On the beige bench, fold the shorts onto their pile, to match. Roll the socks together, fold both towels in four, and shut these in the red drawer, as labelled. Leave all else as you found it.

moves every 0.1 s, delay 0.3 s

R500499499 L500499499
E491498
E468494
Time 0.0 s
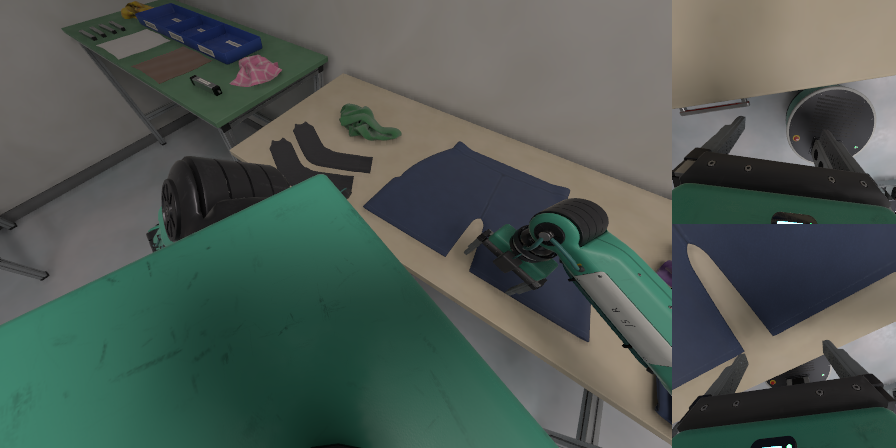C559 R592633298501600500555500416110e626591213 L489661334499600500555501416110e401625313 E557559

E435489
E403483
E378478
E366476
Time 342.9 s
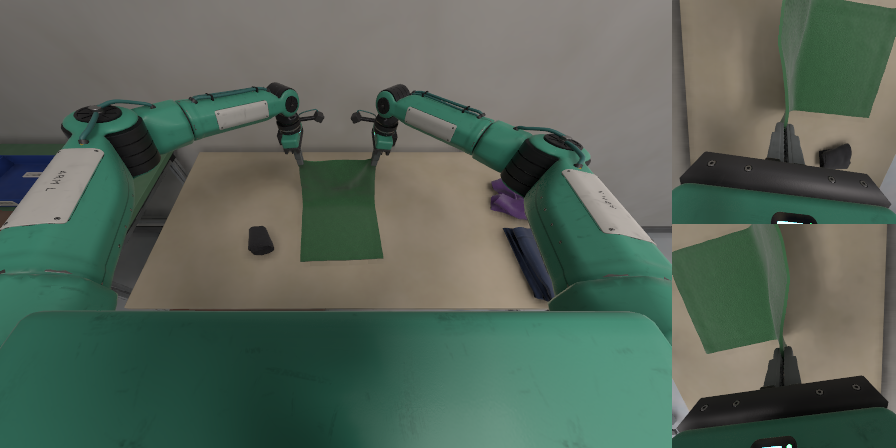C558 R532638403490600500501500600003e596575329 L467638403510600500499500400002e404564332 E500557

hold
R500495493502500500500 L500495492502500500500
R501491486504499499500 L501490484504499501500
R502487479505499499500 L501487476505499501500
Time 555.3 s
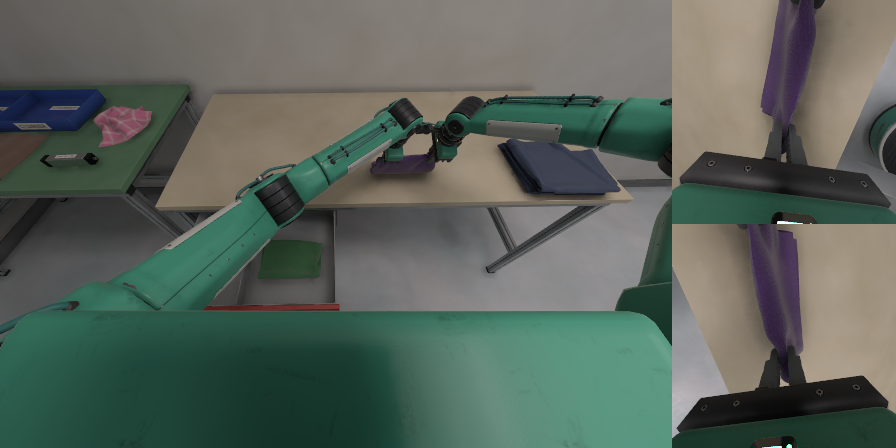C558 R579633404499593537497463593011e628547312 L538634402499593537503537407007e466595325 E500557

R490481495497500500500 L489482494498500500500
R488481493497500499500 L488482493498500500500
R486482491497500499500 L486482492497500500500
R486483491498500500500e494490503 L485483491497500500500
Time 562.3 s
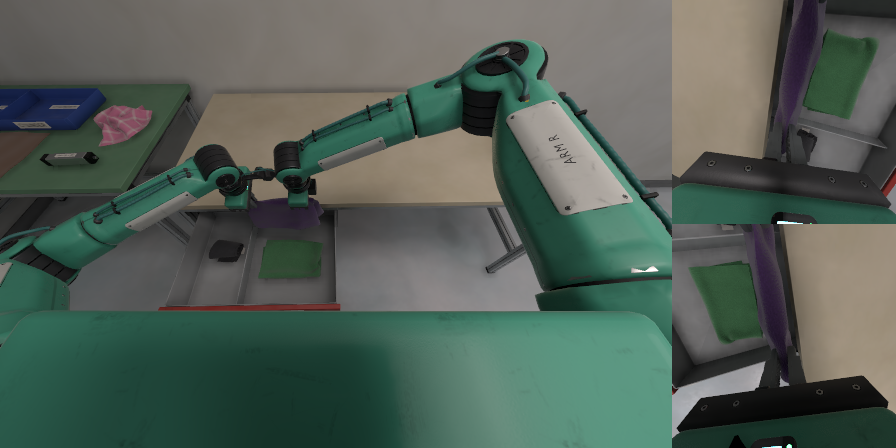C558 R475639359500596528498472596011e559545338 L434642359500596528502528404007e361598288 E500557

R501524500503500501500 L501524499503500500500
R501516499 L501515499
R501507498501500500500 L501507499501500500500
hold
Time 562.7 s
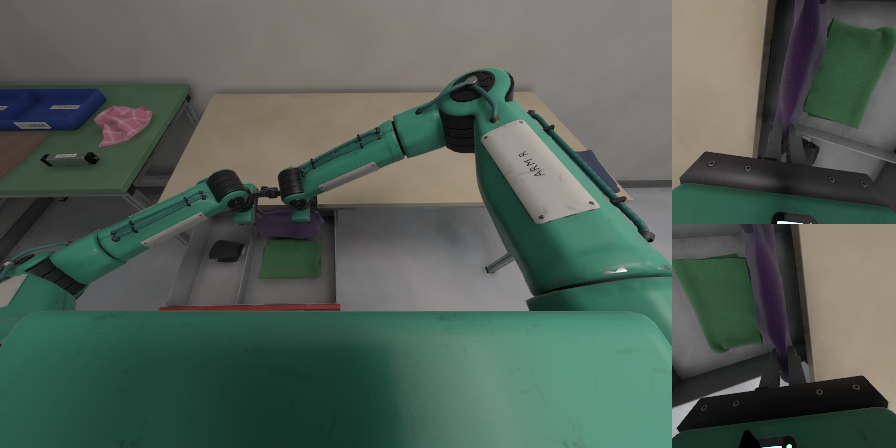C558 R475654359499595533498467595011e555553338 L434656359500595532502532405007e362604284 E500557

L501499499501500500500
hold
hold
hold
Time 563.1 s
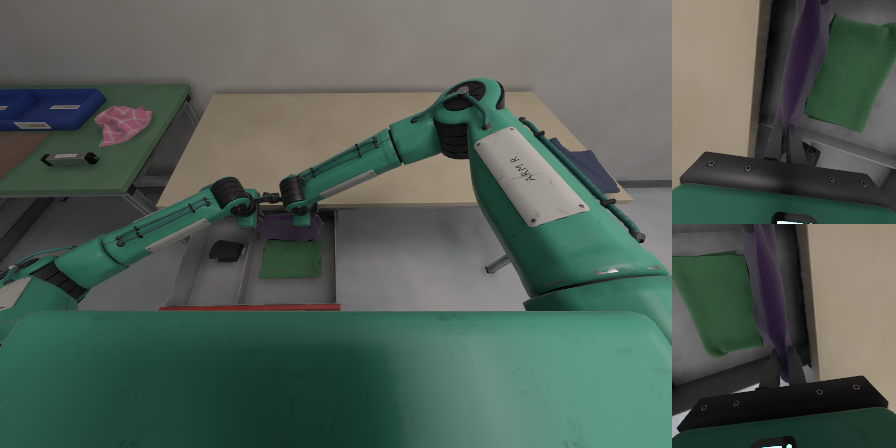C558 R475657359499594534498466594011e554557338 L434659359500594533502533406007e362606282 E500557

R502499500 L502498499
hold
hold
hold
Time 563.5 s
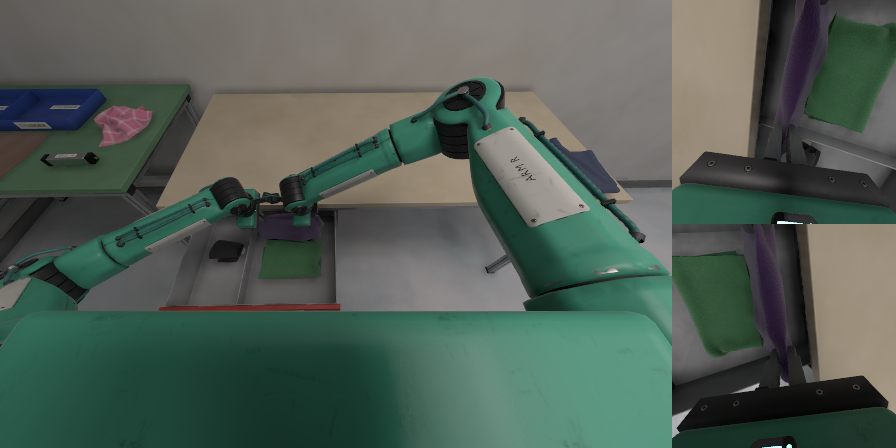C558 R475657359499594534498466594011e554557338 L434659359500594534502534406007e362606282 E500557

hold
hold
hold
hold
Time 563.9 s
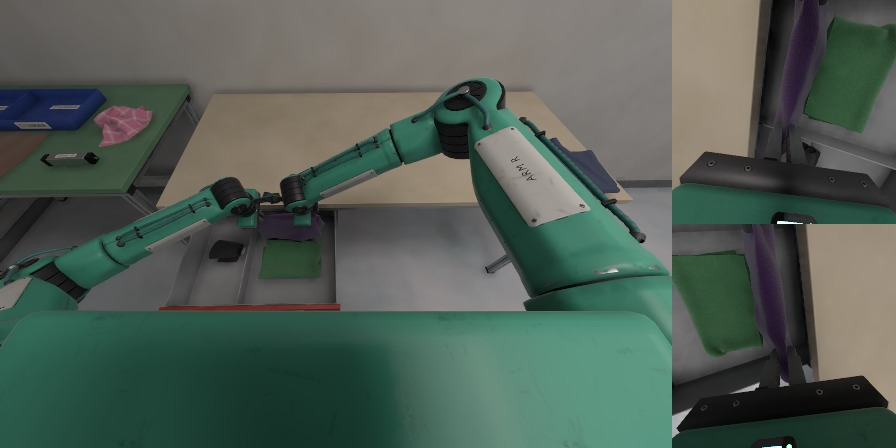C558 R475657359499594534498466594011e555557338 L434659359500594534502534406007e362606282 E500557

hold
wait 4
R502504499503500500500 L502503499503500500500
R503509498505500500500 L503508498505500501500
R502512495505501500500e492506499 L502511496506500501500
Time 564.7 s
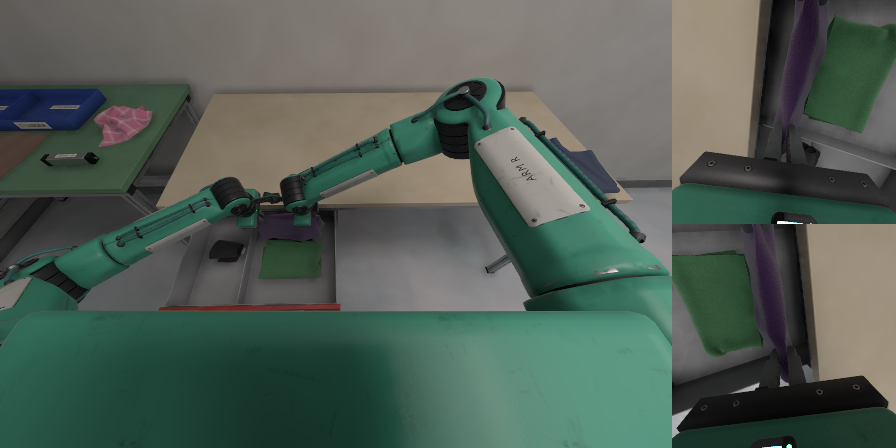C558 R475657359499594534498466594011e555557338 L434659359500594534502534406007e362606282 E500557

R502513492506501500500 L502511493506500500500
R502511486506500500500 L501509487505500500500
R502508481504500500500 L501508481504500500500
R501507479503500500500 L500507479504500500500
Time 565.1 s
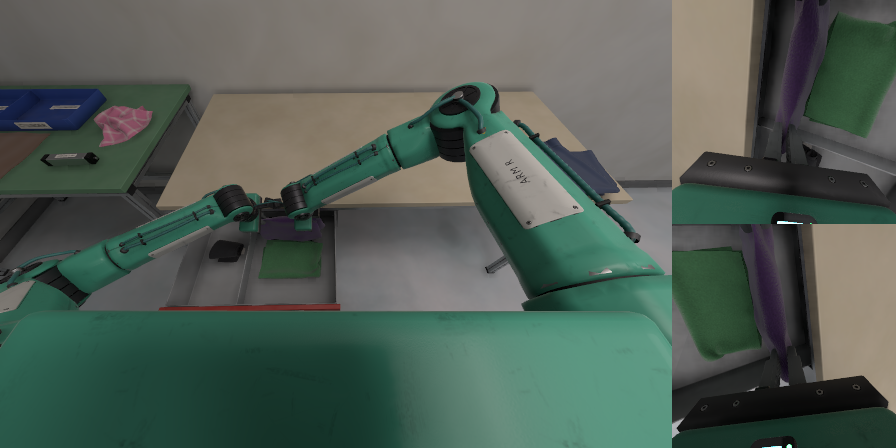C558 R475661358499592539498461592011e553559338 L435663358499592539501539408007e362607280 E500557

R501508479503500500500 L501508479
R501510481 L501510481502500501500
R501512482 L501512483
R501513483e499518498 L501513484
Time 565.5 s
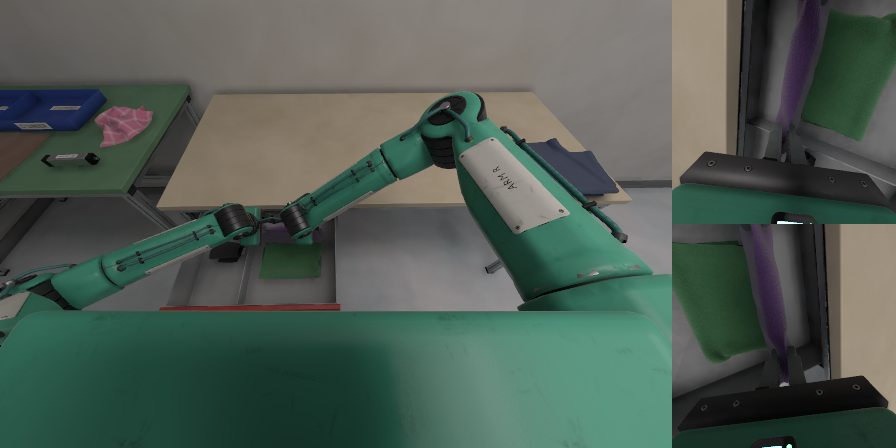C558 R476666351500590545499455590011e550562337 L435668351500590544501544410007e360609274 E500557

R501514484e503526497 L501513484
R501515484 L501514484500500500500
R501514484499500500500 L501514484
R501514484498500500500 L500515484499500500500
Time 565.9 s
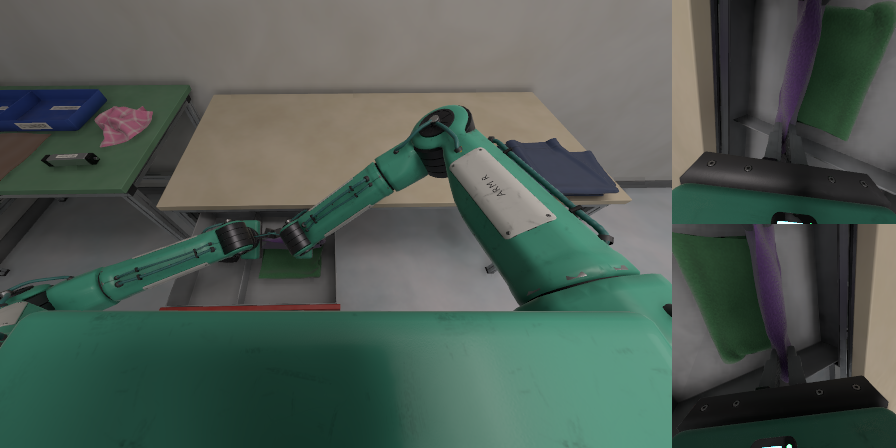C558 R476671344500589546499454589011e549568337 L435673344499589546501546411007e359610270 E500557

R501514484498500500500 L500514485498500500500
R501515484498500500500 L501515484497500500500
R500515484498500500500e503521495 L501515484497500500500
R501515484497500501500e508526494 L501515484497500500500
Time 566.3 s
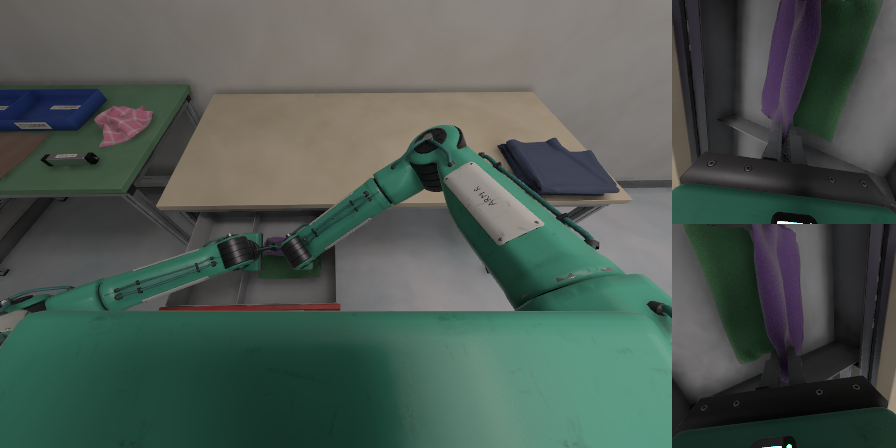C558 R476678337500590544499456590011e549576336 L435679337499589545501545411007e358611266 E500557

R501515485497500501500e506523494 L501515485497500500500
R501516486497500500500e500518494 L501515485497500500500
R501515486497500500500e498513495 L501515486497500500500
R501512488497500500500 L501512488497500500500
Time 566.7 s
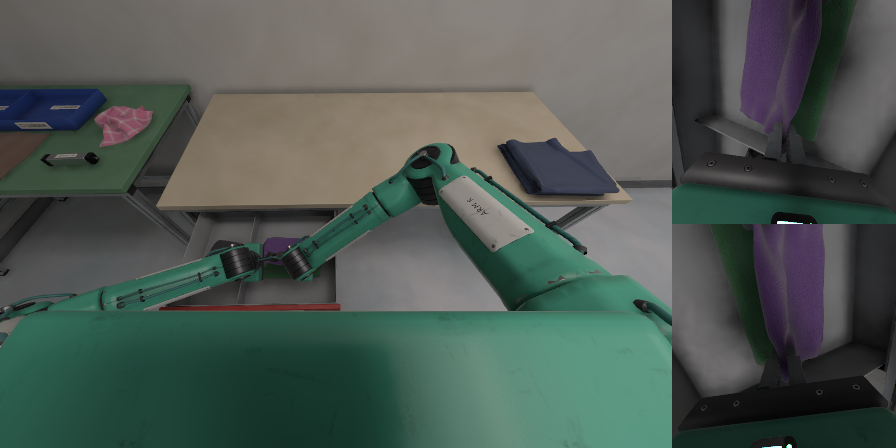C558 R476685330500591541499459591011e550585333 L435686330499591541501541409007e359613263 E500557

R501508491 L501508491
R501503495499500500500
L500501498499500500500
hold
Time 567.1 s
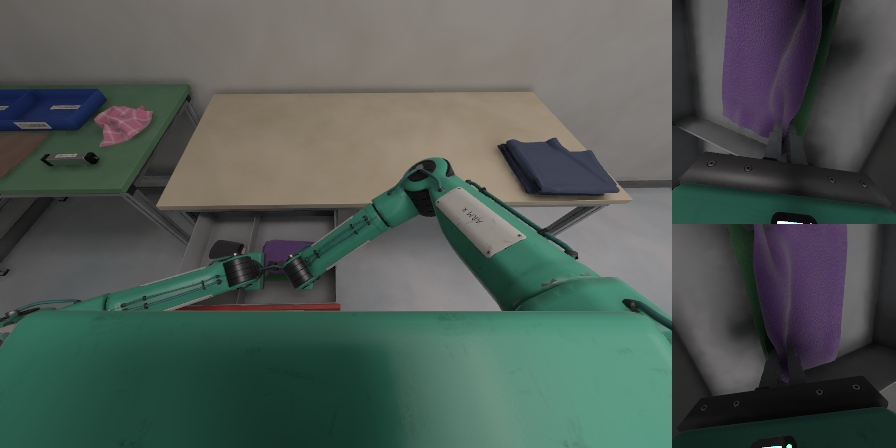C558 R476691325500593537499463593011e550591331 L435693324499593537501537407007e359614261 E500557

hold
R501496496500500500516 L501495496500500500520
R501492493500500500528 L501491493500500500532
R501486492 L500486492
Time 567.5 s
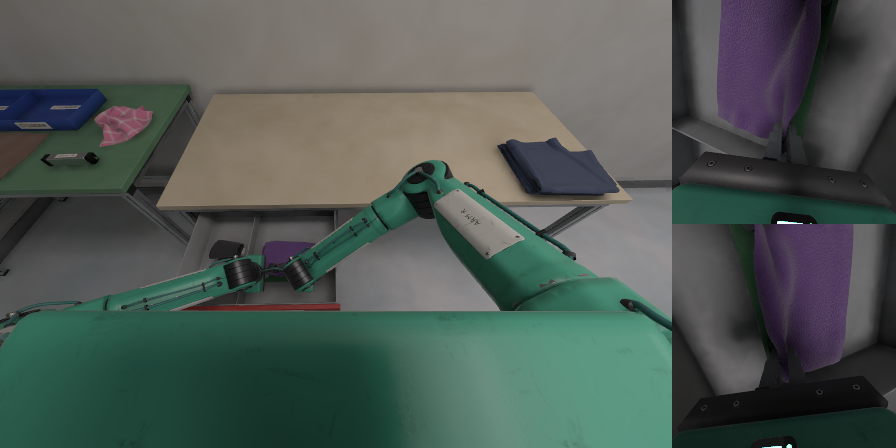C558 R476692324500593536499464593011e549592331 L435694323500593536501536407007e359615260 E500557

R501483494500500500505 L500483493500500500504
R501480496 L501480496
R501478498 L501478498
R500479499e501485505 L501478499
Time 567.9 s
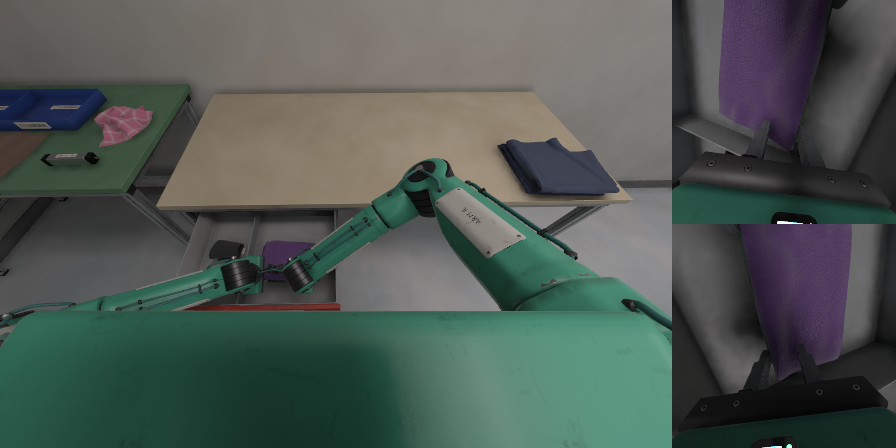C558 R476689322500593537499463593039e550590332 L435691321500593536501536407039e358613259 E500557

R500479500e501484505 L501478500
R500479502e503485505 L500479501
R501478503e504485505 L500479503
R501479504 L501479504
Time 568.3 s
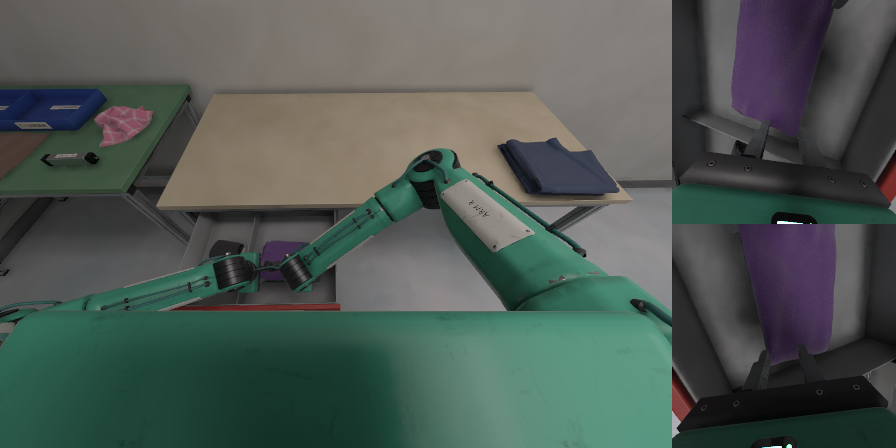C558 R476680321500593537499463593041e551585333 L435682320500593536501536407042e355610260 E500557

R501480505 L501480505
R501484505 L501484505500500501500
R501489503 L500489503
R500494501 L501494501
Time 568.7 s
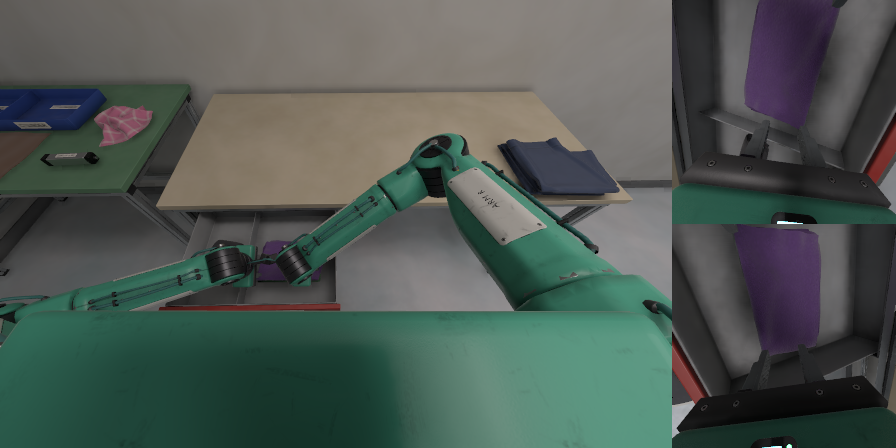C558 R476671322500593536499464593041e552578335 L435673322500593536501536407042e354607261 E500557

hold
L501499499
hold
R503499499500500500504 L500498498
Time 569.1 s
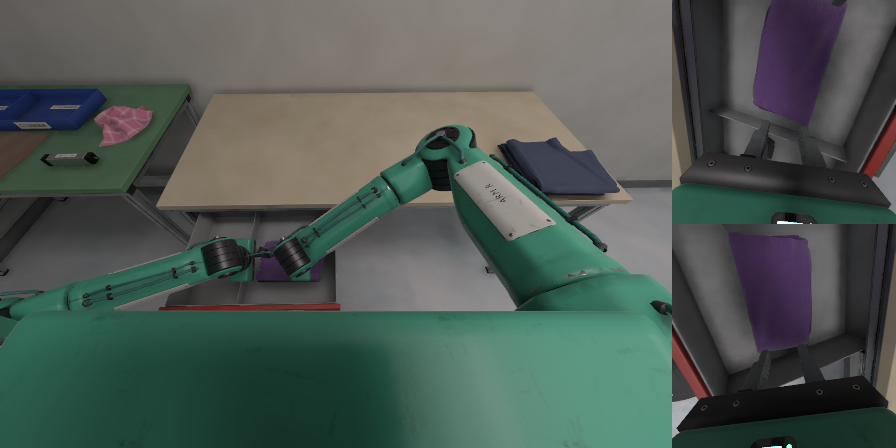C558 R476666324500593536499464593041e553575336 L435668323499593536501536407042e354606263 E500557

R510498500 L496496493503500500500
R518495502500500500509 L490493487507500500500
R527493503 L486491480511500500500
R534492503501501501505e531486503 L484489475514500500500
R537491503 L484490473515500500500
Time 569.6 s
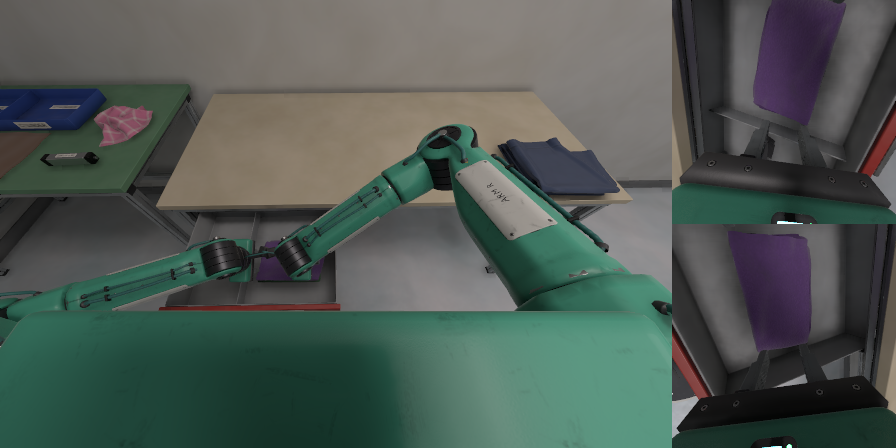C558 R478666324500593536499464593045e555575336 L435667322499593538501538407042e353604262 E500557

R536491504500500500506 L486492473515500500500
R537491504500500500500 L488494471514500500500
R536491503501501500508 L491496470512500500500
R537491503 L493499467511500500500
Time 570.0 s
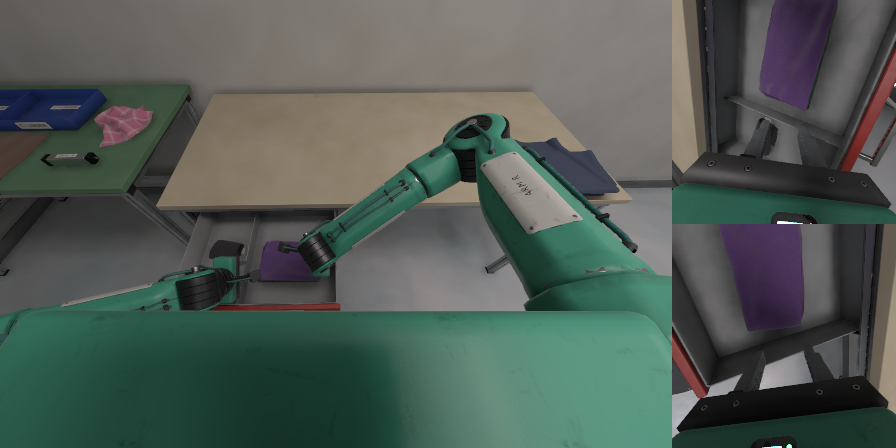C558 R491663326499593537500463593056e567570338 L428663313499584555501555416042e345594250 E500557

R536491503501500500507e534484494 L494502465509500500500
R536490503502500500500 L494505464508499500500
R536490503502500499507 L495507463508499500500
R536491503 L497508466508500501500
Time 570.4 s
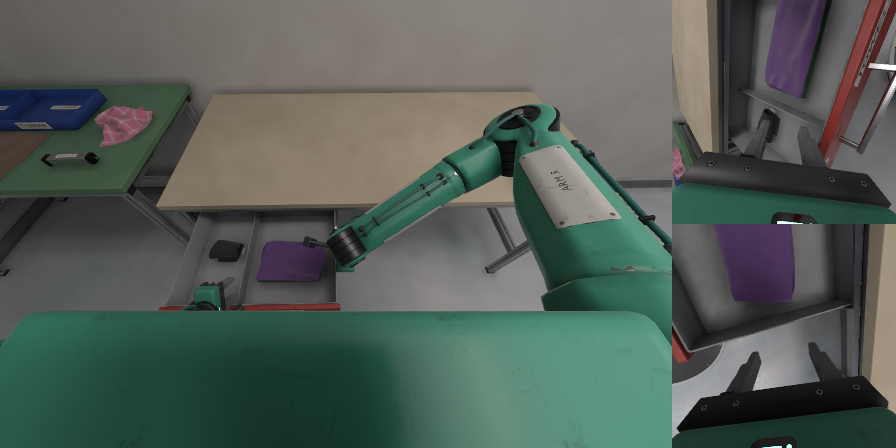C558 R507659328499593538500462593070e584565336 L423662299500572569500569428042e341585240 E500557

R536491503501500500508e541493483 L498510470508500501500
R536491503e549504476 L500512477506500500500e504511493
R536492503501500500507e549505473 L503514483
R536492503e543501472 L510520488499500500500
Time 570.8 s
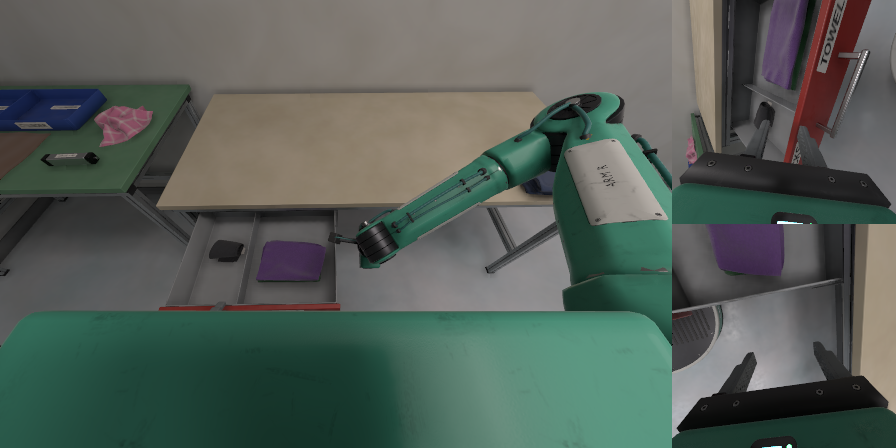C558 R522655329500592540500460592084e599558332 L421665283500563578500578437042e341584234 E500557

R535492503501500500508e542501469 L515526489497499500500
R535492504501500500500e540499467 L521531491496500500500
R533492503501500500503e535499467 L525532493496500501500
R526494503 L521527496497500501500
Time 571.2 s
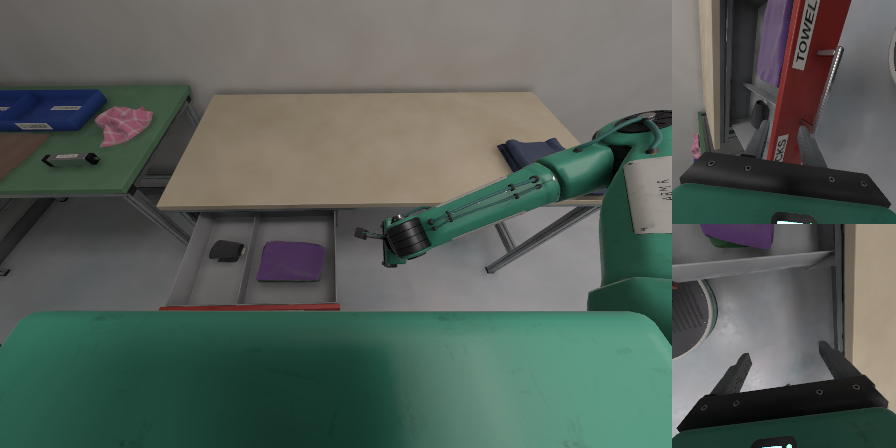C558 R538651331499591541500459591099e620559320 L422672275500559580500580441042e343591231 E500557

R518496502501500500500 L515519497498500500500
R509497501 L508509499
hold
L500500499
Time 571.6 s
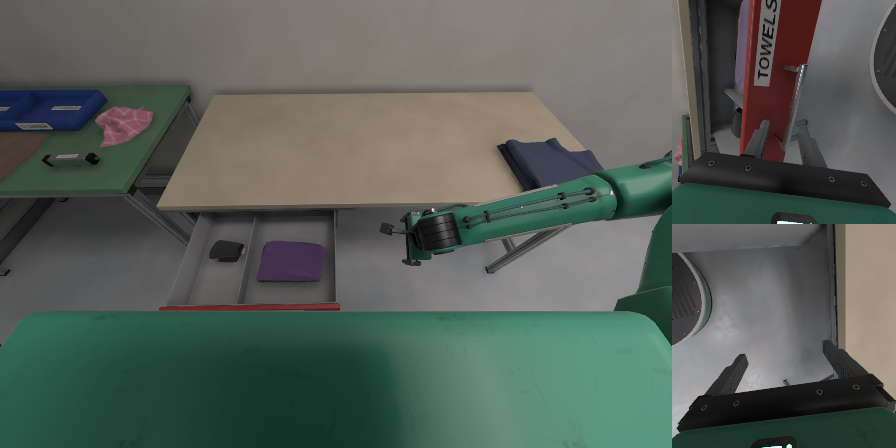C558 R551649333499591541500459591110e635559307 L431686273499563577500577437042e351606227 E500557

hold
hold
hold
R500500499
